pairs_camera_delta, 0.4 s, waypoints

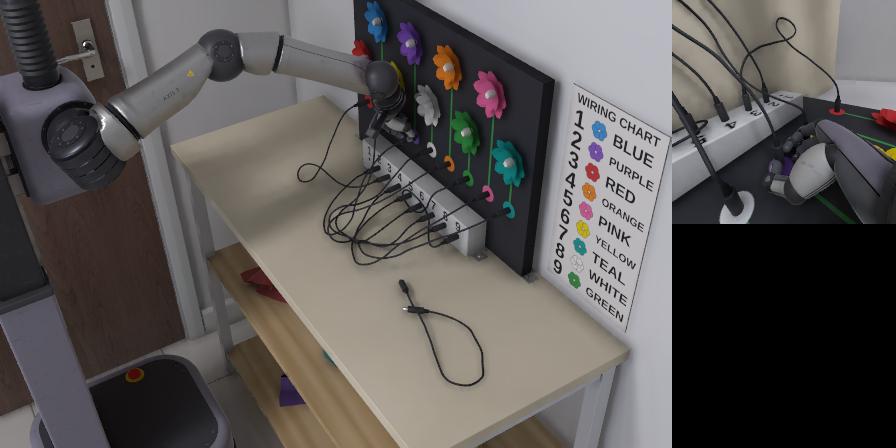R 152 -173 1654, 69 56 45, -44 -18 88, 8, tips 17 24 90, 14 55 92, 5 36 58, -8 35 51. Base. Camera 1013, -6 -79 -62

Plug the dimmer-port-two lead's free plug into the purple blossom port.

position x=-3 y=+4 z=+2 rotation rx=+0.4 ry=-0.1 rz=-0.7 grip=-1 thumb thumb_x=-2 thumb_y=+0 thumb_z=+1 index index_x=+0 index_y=+0 index_z=+0 middle middle_x=+0 middle_y=+0 middle_z=+3 ring ring_x=+0 ring_y=-1 ring_z=+4
